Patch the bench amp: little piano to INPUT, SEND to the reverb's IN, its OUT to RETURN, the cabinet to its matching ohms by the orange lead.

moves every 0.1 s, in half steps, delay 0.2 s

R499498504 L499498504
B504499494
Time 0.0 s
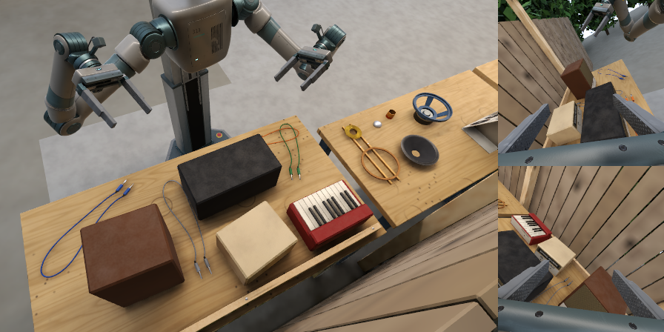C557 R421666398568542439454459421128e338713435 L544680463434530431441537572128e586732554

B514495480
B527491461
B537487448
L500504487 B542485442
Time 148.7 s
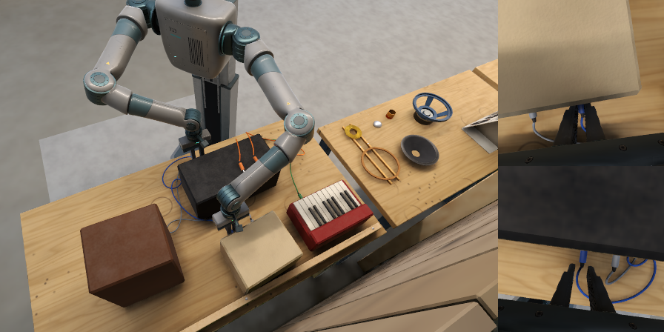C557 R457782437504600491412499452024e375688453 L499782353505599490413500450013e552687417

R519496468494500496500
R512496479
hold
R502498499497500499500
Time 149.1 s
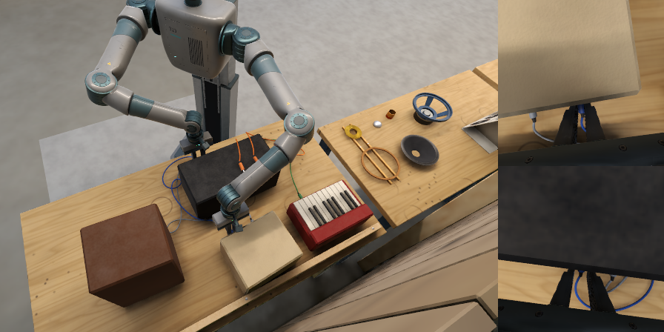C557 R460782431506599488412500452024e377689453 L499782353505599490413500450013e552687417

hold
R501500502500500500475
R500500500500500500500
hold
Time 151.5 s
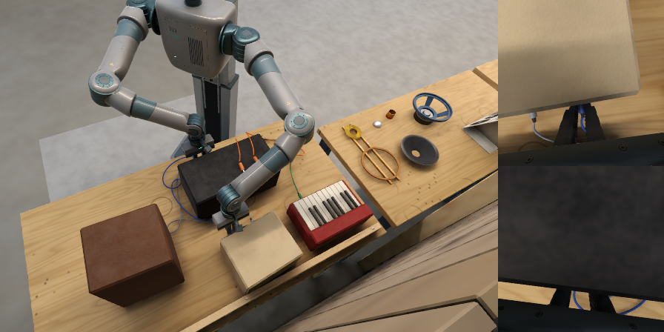C557 R461782430505599490413499452024e379689452 L499782353505599490413500450013e552687417

R482498534497500497500e470492504
R484498533
R486500526497500499500
R491498518
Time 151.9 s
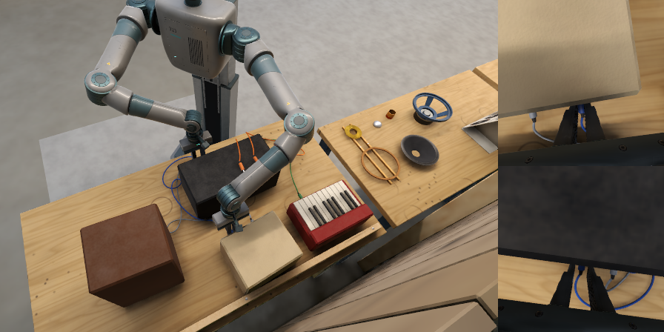C557 R458782435506599488413500451024e374688453 L499782353506599490413500450013e552687417

hold
hold
R501500502500500500475
hold
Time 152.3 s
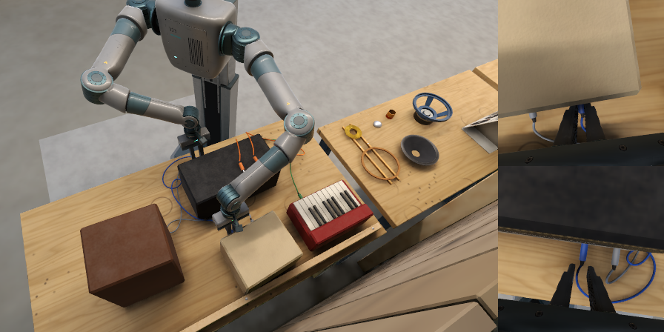C557 R457782438506599487413499452024e373688453 L499782353506599490413500450013e552687417

hold
hold
hold
hold
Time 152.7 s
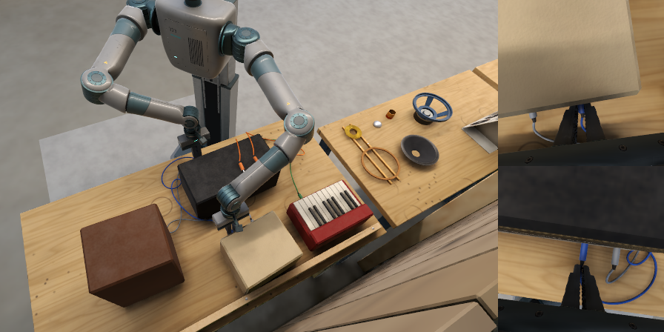C557 R457782438506599487412499452005e373688453 L499782353506599490413500450013e552687417

hold
R505498496
R507498489
R509498484
R514498478
R516500473
R517500469
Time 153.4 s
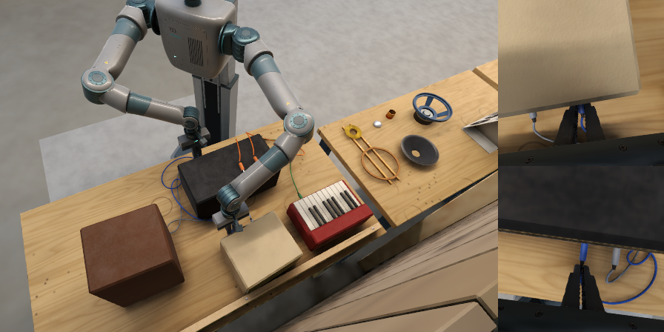C557 R457782438505599489412500452005e374688453 L499782353506599490413500450013e552687417

R517500471
hold
hold
R508500487495500498500
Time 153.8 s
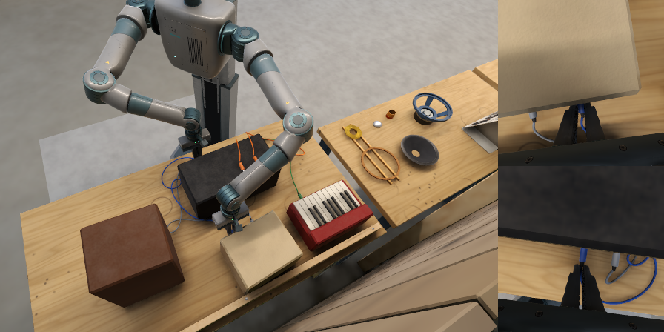C557 R457782437504600491412499452005e376688453 L499782353506599489413500450013e552687417

R500500500498500501519
R499500503
R498500507500500500500
hold
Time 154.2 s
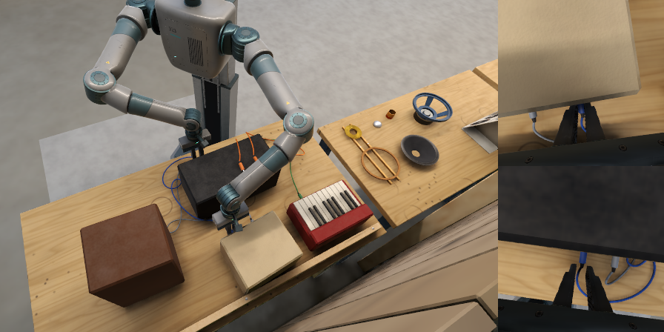C557 R457782437503600491412499452024e376688453 L499782353505599490413500450013e552687417

R501498502
R506498487497500497500
R514498474495500498500
R520496466494500496500
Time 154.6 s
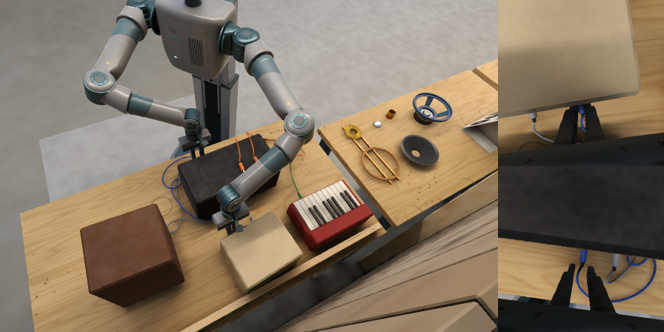C557 R457782437504599491412499452024e375688453 L499782353505599490413500450013e552687417

R519498470494500496500
R512498481
R506498492
hold
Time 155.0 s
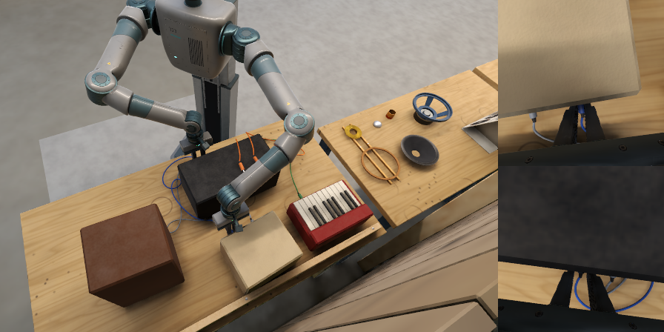C557 R460782431507599488412500452024e377689453 L499782353506599490413500450013e552687417

hold
R501500502498500501476
hold
hold
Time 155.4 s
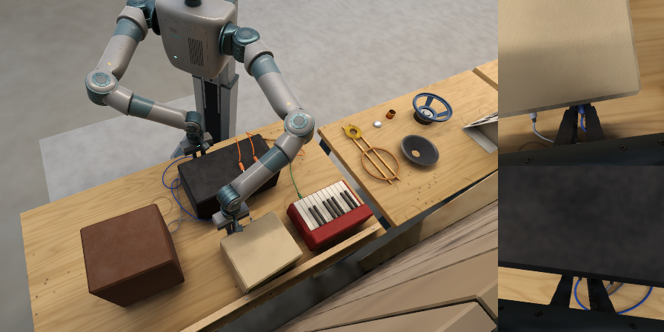C557 R461781431507599487412500452013e377688453 L499782353506599490413500450013e552687417

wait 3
R506500492
R509500484
R515498476
R519498468
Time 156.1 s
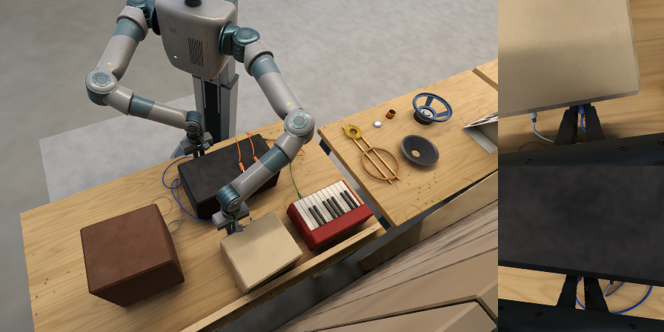C557 R461782431506599488412499452012e378688453 L499782353506599490413500450013e552687417

R519498468
hold
hold
hold
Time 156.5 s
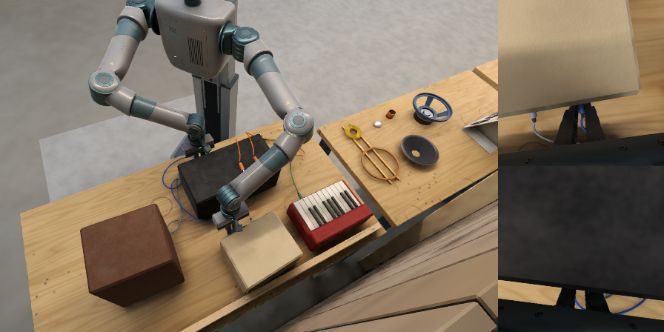C557 R462782429505599490412499452013e380689452 L499782353506599490413500450013e552687417

hold
R506498492497500499500 L505498496497502499500
R500498500498500501516 L500498500500502500515
R501498502
R499500504
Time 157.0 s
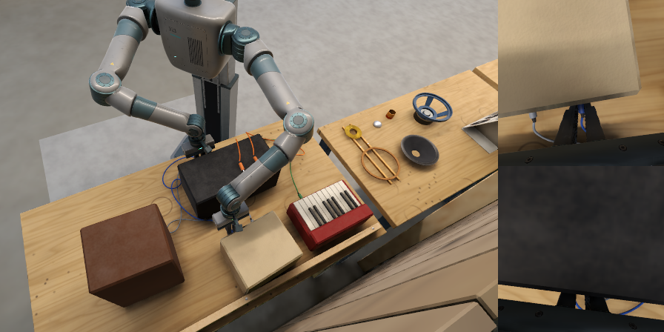C557 R462782429504599490413499451021e380689452 L499782353506599490413500450018e552687418

L496494506
R495492504 L494488506
R496470506 L494468506
R494448508497500499500 L496444508
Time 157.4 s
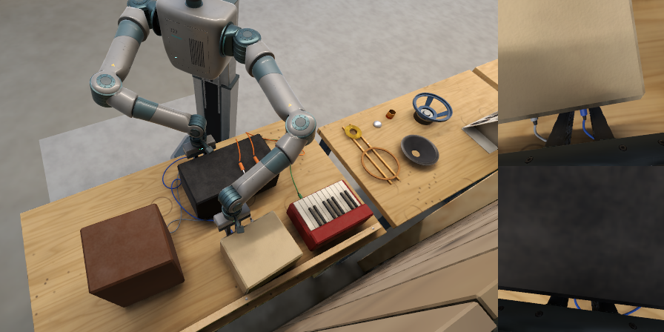C557 R462782429504599489413499451028e380688452 L499782353506599490413500451028e553687417

R488440521489500493500 L494414515497500499500
R480448534476500487500 L491396522497498497500e515452506
R474470547466500482500 L481382532494498496500e515444507
R469488551461500479500 L476378540492500494500
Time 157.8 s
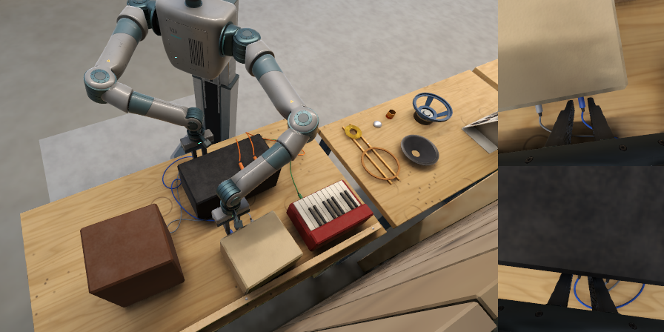C557 R460773431508598483413499452028e374683453 L498770355506599488413500451028e555681419

R469502553462500477500 L471386552489500493500
R473506551462500477500 L468400562489500493500
R478506546465498478500 L459430578484500491500
R481504538471500483500e453558524 L452458593481500488500
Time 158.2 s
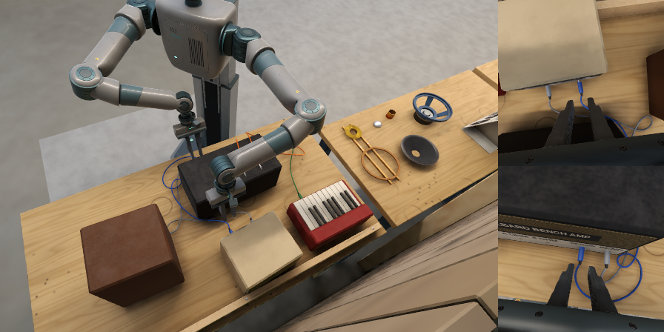C557 R455772440520590461412499452028e361687456 L493750363510598482413499450028e558672420

R488502525479500488500 L444468602478500486500
R494500513490500495500 L444462602478500486500e459474480
L452450588481500488500
L463446572486500490500
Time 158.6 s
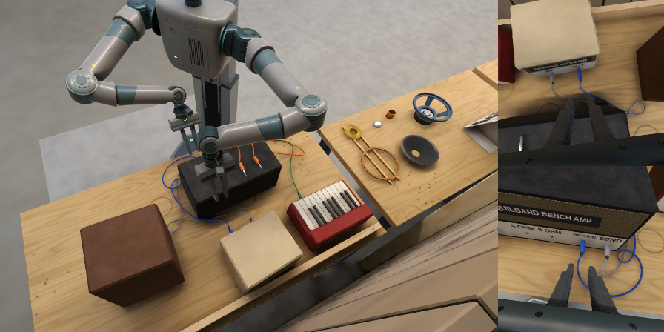C557 R452773445528582449412500452028e355696460 L485743379517594470413500451028e555668419

R501498502 L478460546492498494500
L487478524
hold
hold
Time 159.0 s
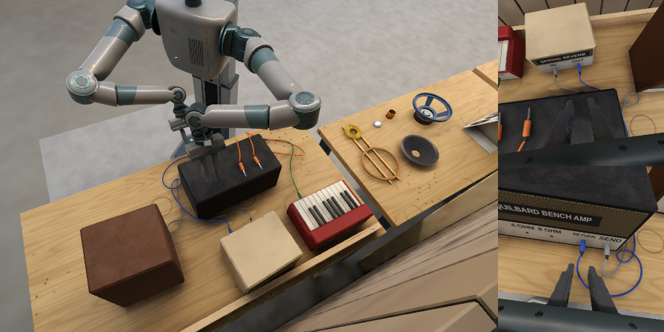C557 R453773445528582449412499452028e355696460 L480735388521591463413500450028e550664417

hold
L499498503
hold
hold
L498498505
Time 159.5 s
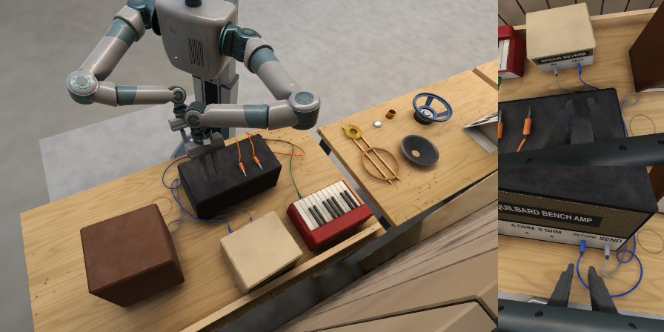C557 R453773445527582449412499452028e355696460 L480735388521591463413500450028e549664417

hold
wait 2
L512500479505500502500
L524502454510500505500
L543506422516498509500
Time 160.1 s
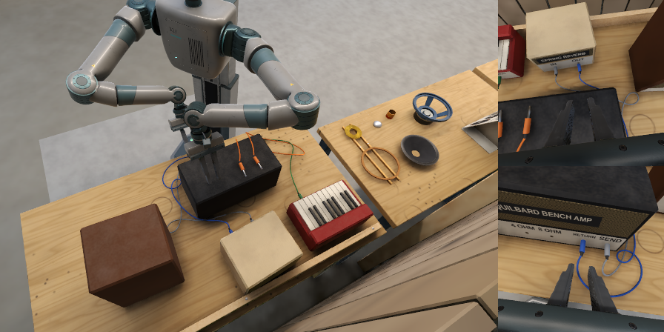C557 R453773445527582449412499452028e355696460 L480736388521591464413500450028e550664417

L552508406521498512500
L558510393522498516500e530512515
L558514391522498516500
L555530401520498514500
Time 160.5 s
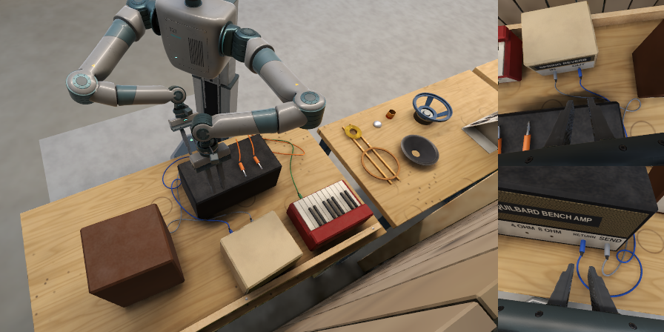C557 R453773445527582449412499452028e355696460 L487737374516595474414501449028e557666420

L545552417517498511500
L529578443511498507500
L515596470
L505606490
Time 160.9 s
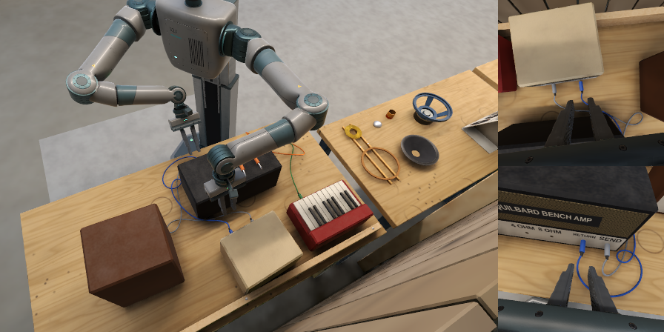C557 R453773445527582449412499452028e355696460 L496744357508599487415500448028e557671419

L501608502
L499606504e485544493
L499598504e482540491
L499582503
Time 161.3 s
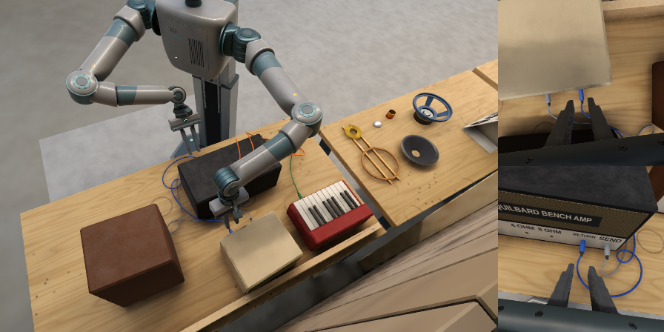C557 R453773445527582449412499452028e355696460 L498762355508599488415501447028e555679418

L499566503
L499548503
L499538503
L499524503
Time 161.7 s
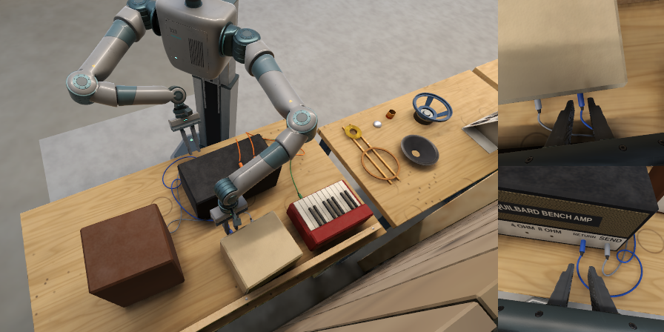C557 R453773445527582449412499452028e355696460 L498777354508599488415500447028e553684417

L499510503
hold
hold
L499496503500500500472
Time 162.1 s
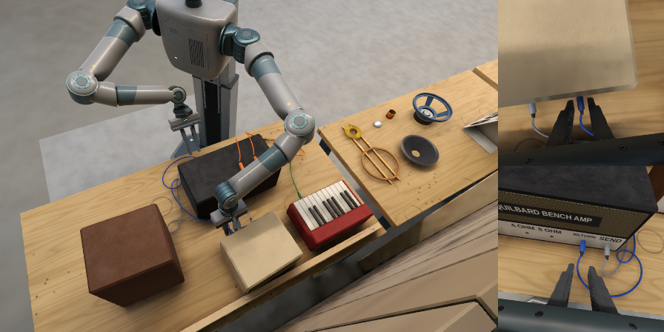C557 R453773445527582449412499452028e355696460 L498781354508599488415500447028e552686417

hold
hold
hold
hold
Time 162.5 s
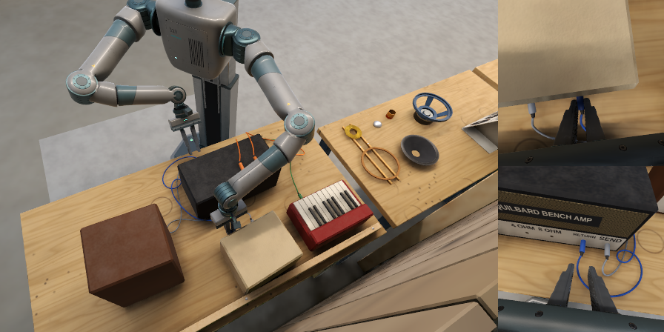C557 R453773445527582449412499452028e355696460 L498781355508599488415500447013e552686417

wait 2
L503496497
L508496491
L511496483
L515498476
L517498471
L519498468
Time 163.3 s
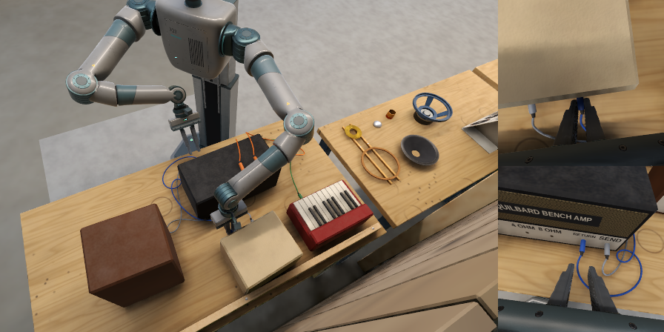C557 R452773445527582449412499452028e355696460 L498781354507599490415501448013e551687417

L516496473
hold
hold
hold
